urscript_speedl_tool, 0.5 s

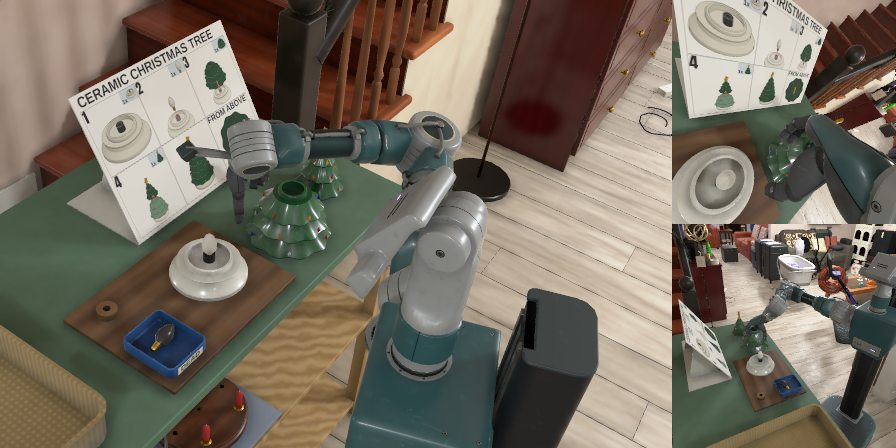R -71 927 1119, 0 100 1, -9 -1 100, 71, tips 14 4 124, 24 90 125, 6 90 125, -10 41 64, -22 39 58. Camera 1075, 7 65 76, 99 -11 0

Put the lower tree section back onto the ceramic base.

speedl(in_tool([-0.132, 0.100, -0.014, 0.00, 0.00, -1.17]), a=5)
rq_move(63)
set_thumb([0.000, 0.000, 0.000])
set_index([0.000, 0.000, 0.000])
set_middle([0.000, 0.000, 0.000])
set_ring([0.000, 0.000, 0.000])
set_little([0.000, 0.001, 0.002])
